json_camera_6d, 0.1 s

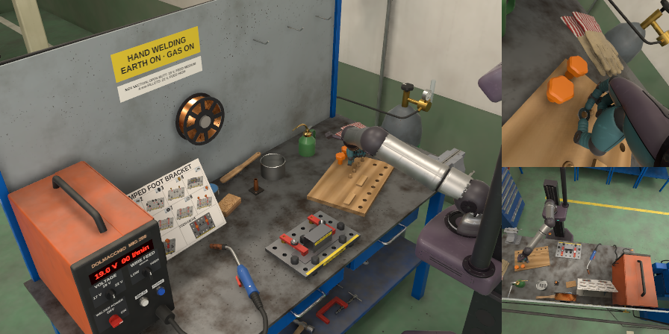R 445 -19 2261, 4 82 56, 44 -52 73, 9, tips 18 30 107, 18 63 108, 7 45 63, -10 42 56, -22 42 51. Base. Camera 1332, -5 -82 -57
{"arm": {"position": [0.445, -0.019, 2.261], "rotation": [-0.896, -0.218, 0.387, 0.442, -0.522, 0.729], "gripper": 0.009, "thumb": [0.018, 0.030, 0.107], "index": [0.018, 0.063, 0.108], "middle": [0.007, 0.045, 0.063], "ring": [-0.010, 0.042, 0.056], "little": [-0.022, 0.042, 0.051]}, "base": [0.000, 0.000, 0.000]}

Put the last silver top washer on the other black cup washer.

{"arm": {"position": [0.440, -0.052, 2.229], "rotation": [-0.902, -0.210, 0.378, 0.430, -0.525, 0.734], "gripper": 0.000, "thumb": [0.018, 0.034, 0.104], "index": [0.019, 0.057, 0.105], "middle": [0.007, 0.044, 0.063], "ring": [-0.011, 0.043, 0.055], "little": [-0.022, 0.042, 0.051]}, "base": [0.000, 0.000, 0.000]}
